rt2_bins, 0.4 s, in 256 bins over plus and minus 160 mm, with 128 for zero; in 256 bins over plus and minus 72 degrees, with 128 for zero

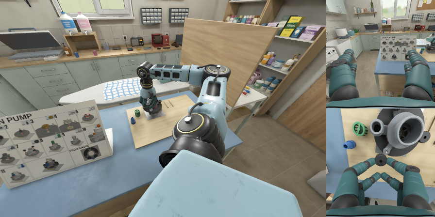R 372 -500 986, 0 0 -100, -56 -83 0, 19, tips 18 -17 131, 19 18 131, -19 7 127, -19 -7 127. L 369 362 1201, 78 -63 -7, -63 -77 -6, 112, tips 19 66 131, 19 -66 131, -19 -66 131, -19 66 131. Base. Head -65 42. Camera 86 -77 1421, 31 -67 -67, -91 -42 0

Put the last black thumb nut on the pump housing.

0 126 122 125 128 128 128 245 128 123 129 128 133 130 128 134 131 128 123 130 128 128 128 128 128 128 0 128 128 128 128 128 128 128 128 128 128 128 128 128 128 128 128 128
